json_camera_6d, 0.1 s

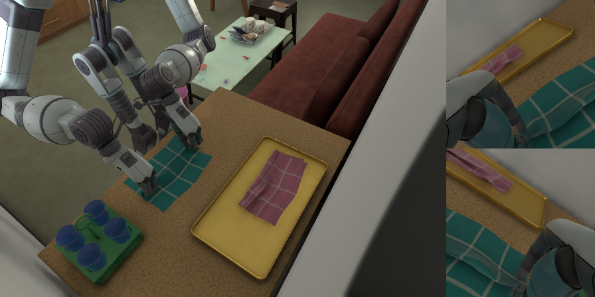R -243 122 905, 3 64 77, 81 44 -40, 1, tips 22 43 153, 24 75 154, 9 54 87. L -121 -13 1014, 3 65 76, -80 -44 40, 0, tips 21 -44 153, 24 -72 155, 9 -55 88. Base. Camera 811, -2 -64 -77
{"right": {"position": [-0.243, 0.122, 0.905], "rotation": [0.591, -0.629, 0.506, 0.806, 0.439, -0.396], "gripper": 0.001, "thumb": [0.022, 0.043, 0.153], "index": [0.024, 0.075, 0.154], "middle": [0.009, 0.054, 0.087]}, "left": {"position": [-0.121, -0.013, 1.014], "rotation": [-0.595, 0.625, -0.506, -0.803, -0.439, 0.402], "gripper": 0.000, "thumb": [0.021, -0.044, 0.153], "index": [0.024, -0.072, 0.155], "middle": [0.009, -0.055, 0.088]}, "base": [0.000, 0.000, 0.000]}

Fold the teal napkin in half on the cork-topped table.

{"right": {"position": [-0.230, 0.120, 0.890], "rotation": [0.584, -0.632, 0.510, 0.805, 0.369, -0.464], "gripper": 0.009, "thumb": [0.021, 0.037, 0.153], "index": [0.023, 0.078, 0.155], "middle": [0.009, 0.054, 0.090]}, "left": {"position": [-0.108, -0.014, 0.998], "rotation": [-0.590, 0.630, -0.505, -0.800, -0.376, 0.467], "gripper": 0.010, "thumb": [0.021, -0.037, 0.153], "index": [0.023, -0.080, 0.155], "middle": [0.009, -0.055, 0.092]}, "base": [0.000, 0.000, 0.000]}
